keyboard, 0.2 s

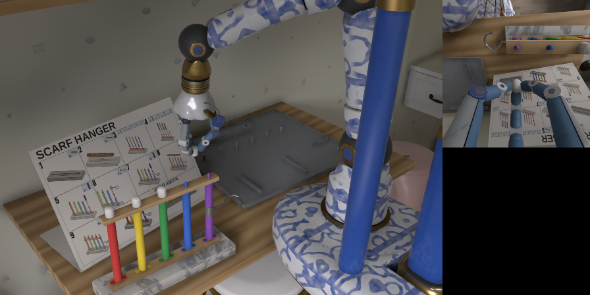R -63 567 1006, -6 99 9, -99 -5 -10, 11, tips 0 -16 146, 14 8 146, -8 4 146. Base. Camera 834, 0 49 87, 100 0 0

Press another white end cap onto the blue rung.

> a6 r4 s46 i1 x11 thumb 1 -2 1 index 3 1 2 middle -4 2 4
